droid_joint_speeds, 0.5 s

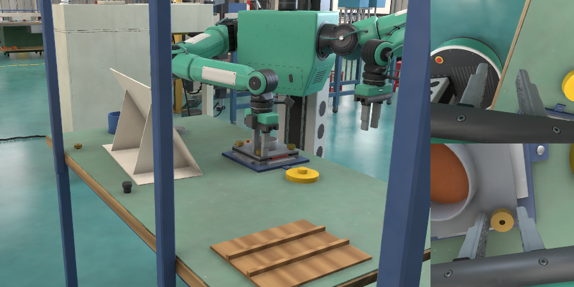R joints 81 -4 -93 83 -99 86 -69, 505 168 831, 1 0 -100, 40 92 1, 35. L joints 16 111 -28 136 98 -68 -71, 341 437 919, -1 -2 -100, 96 -29 0, 35. Torso joints 570. Base. Camera 1730 880 1262, -78 -56 -28, -58 81 1

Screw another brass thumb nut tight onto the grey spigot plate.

[0.07, -0.01, -0.07, -0.01, 0.08, -0.05, -1.72, 1.00, 0.00, 0.00, 0.00, 0.00, 0.00, 0.00, 0.00, 0.68, 0.000, 0.000, 0.000, 0.000]
